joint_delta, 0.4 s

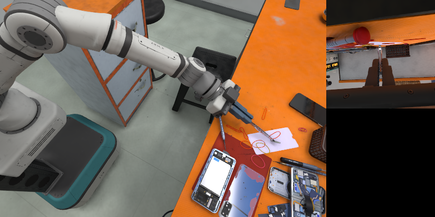R joints 58 51 73 -103 36 -60, 389 -771 49, -9 -93 -35, 100 -9 -1, 5. Torso joints 271. Camera 78 -651 516, 41 23 -88, 48 -88 -1

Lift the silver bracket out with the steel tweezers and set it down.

R500501500498500502515
